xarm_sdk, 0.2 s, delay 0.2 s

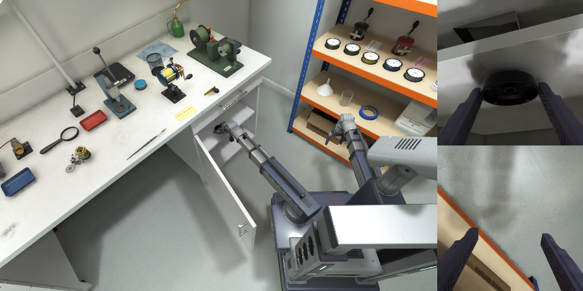R 551 -170 411, 0 0 -100, 0 100 0, 80. L 661 580 471, 55 38 -75, -56 83 0, 71. Camera -367 459 1736, 57 8 -81, 2 -100 -9
right.set_servo_cartesian([550.8, -170.4, 411.2, -179.9, 0.0, 180.0])
right.set_gripper_position(850)
left.set_servo_cartesian([661.0, 580.4, 471.4, 179.7, 41.8, -146.2])
left.set_gripper_position(750)

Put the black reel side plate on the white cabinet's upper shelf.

right.set_servo_cartesian([550.8, -170.6, 411.2, -180.0, 0.0, 180.0])
left.set_servo_cartesian([662.8, 581.3, 462.8, 179.9, 38.5, -146.1])
left.set_gripper_position(693)
